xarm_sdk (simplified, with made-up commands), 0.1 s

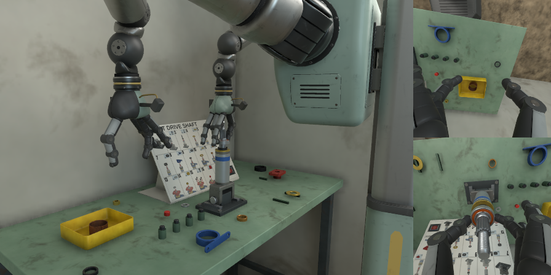R 412 -159 242, 0 1 -100, 15 99 1, 39, tips 0 -28 145, 23 78 145, 0 29 146, -23 77 146. L 414 280 264, -1 -1 -100, 9 100 -1, 74, tips 0 47 145, 23 -103 129, 0 -45 147, -23 -100 132. Base. Camera -104 810 423, 51 -85 -16, -86 -51 0
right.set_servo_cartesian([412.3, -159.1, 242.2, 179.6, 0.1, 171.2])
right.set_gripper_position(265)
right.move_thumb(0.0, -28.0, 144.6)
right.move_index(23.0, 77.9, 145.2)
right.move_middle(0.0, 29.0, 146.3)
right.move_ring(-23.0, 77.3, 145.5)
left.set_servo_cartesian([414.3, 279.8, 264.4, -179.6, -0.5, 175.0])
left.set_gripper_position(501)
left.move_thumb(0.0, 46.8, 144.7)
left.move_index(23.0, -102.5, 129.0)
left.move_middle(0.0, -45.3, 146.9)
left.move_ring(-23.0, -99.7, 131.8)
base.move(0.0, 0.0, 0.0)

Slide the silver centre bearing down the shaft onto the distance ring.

right.set_servo_cartesian([412.8, -159.2, 232.0, 179.6, 0.5, 171.2])
right.set_gripper_position(167)
right.move_thumb(0.0, -11.0, 139.8)
right.move_index(23.0, 77.6, 145.3)
right.move_middle(0.0, 3.1, 137.6)
right.move_ring(-23.0, 77.2, 145.6)
left.set_servo_cartesian([414.5, 279.6, 264.3, -179.7, -0.5, 175.1])
left.set_gripper_position(504)
left.move_thumb(0.0, 47.2, 144.7)
left.move_index(23.0, -102.7, 128.9)
left.move_middle(0.0, -45.8, 146.8)
left.move_ring(-23.0, -102.9, 128.7)
base.move(0.0, 0.1, 0.0)
